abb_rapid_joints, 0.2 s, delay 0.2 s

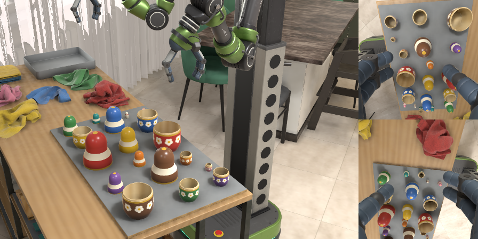R joints 25 20 121 23 -105 158, 523 -377 437, 0 0 -100, -98 -18 0, 65, tips 0 -42 145, 12 41 146, -12 41 146. L joints 25 20 121 23 -105 158, 523 385 436, 0 0 -100, 98 -18 0, 65, tips 0 42 146, 12 -41 147, -12 -41 147. Torso joints 836. Base. Camera 1238 1476 977, -48 -74 -47, -84 54 0
T_ROB_R: MoveAbsJ [24.8,19.7,121.5,22.6,-105.2,158.0], vmax, fine, tool0;
T_ROB_R: g_MoveTo 65.0;
T_ROB_R: Set_thumb [0.0,-41.6,145.2];
T_ROB_R: Set_index [11.5,40.5,146.4];
T_ROB_R: Set_middle [-11.5,40.5,146.4];
T_ROB_L: MoveAbsJ [25.4,20.0,121.0,22.9,-105.2,157.7], vmax, fine, tool0;
T_ROB_L: g_MoveTo 65.2;
T_ROB_L: Set_thumb [0.0,41.6,145.7];
T_ROB_L: Set_index [11.5,-40.8,146.6];
T_ROB_L: Set_middle [-11.5,-40.8,146.6];
Set_torso [835.8];
Set_base [0.0,0.0,0.0];

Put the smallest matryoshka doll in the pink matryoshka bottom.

T_ROB_R: MoveAbsJ [25.0,19.8,121.1,22.7,-105.1,157.8], vmax, fine, tool0;
T_ROB_R: g_MoveTo 65.1;
T_ROB_R: Set_thumb [0.0,-41.8,145.0];
T_ROB_R: Set_index [11.5,40.9,146.5];
T_ROB_R: Set_middle [-11.5,40.9,146.5];
T_ROB_L: MoveAbsJ [25.0,20.0,121.1,22.6,-105.2,157.9], vmax, fine, tool0;
T_ROB_L: g_MoveTo 65.7;
T_ROB_L: Set_thumb [0.0,41.8,145.7];
T_ROB_L: Set_index [11.5,-40.7,146.7];
T_ROB_L: Set_middle [-11.5,-40.7,146.6];
Set_base [-13.7,96.2,-0.1];
